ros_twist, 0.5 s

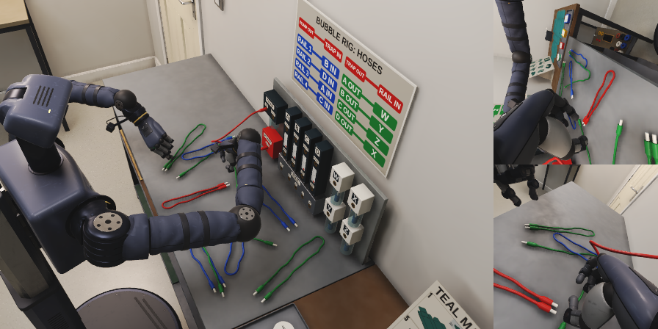R 576 -27 80, -13 3 -99, 30 95 -1, 12, tips 18 28 106, 17 66 108, 7 44 74, -10 40 66, -21 39 59. L 438 112 135, 53 -22 -82, 38 93 0, 16, tips 15 -25 124, 15 -69 125, 6 -43 74, -10 -40 66, -21 -39 60. Base. Camera -78 -871 1157, 47 53 -71, 75 -66 0

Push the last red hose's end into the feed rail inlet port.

right_twist: {linear: {x: 0.021, y: 0.042, z: -0.018}, angular: {x: 0.01, y: 0.04, z: 0.01}}
right_gripper: {position: 0.012}
right_thumb: {thumb_x: 0.000, thumb_y: 0.000, thumb_z: 0.000}
right_index: {index_x: 0.000, index_y: 0.000, index_z: 0.000}
right_middle: {middle_x: 0.000, middle_y: 0.000, middle_z: 0.000}
right_ring: {ring_x: 0.000, ring_y: 0.000, ring_z: 0.000}
right_little: {little_x: 0.000, little_y: 0.000, little_z: 0.000}
left_twist: {linear: {x: 0.000, y: 0.000, z: 0.000}, angular: {x: 0.00, y: 0.00, z: 0.00}}
left_gripper: {position: 0.017}
left_thumb: {thumb_x: 0.000, thumb_y: 0.000, thumb_z: 0.000}
left_index: {index_x: 0.000, index_y: 0.000, index_z: 0.000}
left_middle: {middle_x: 0.000, middle_y: 0.000, middle_z: 0.000}
left_ring: {ring_x: 0.000, ring_y: 0.000, ring_z: 0.000}
left_little: {little_x: 0.000, little_y: 0.000, little_z: 0.000}
cmd_vel: {linear: {x: 0.000, y: 0.000}, angular: {z: 0.000}}
